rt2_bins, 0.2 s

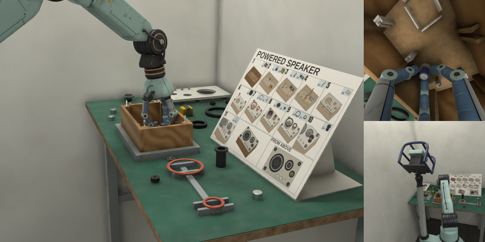R 565 194 40, 13 -5 -99, -42 90 -10, 27, tips 0 -22 146, 19 11 147, -18 11 146. Base. Camera 165 -1017 481, 34 89 -32, 93 -35 0

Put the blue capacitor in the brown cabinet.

0 128 128 142 128 128 127 169 128 125 128 130 130 128 122 132 128 128 128 128
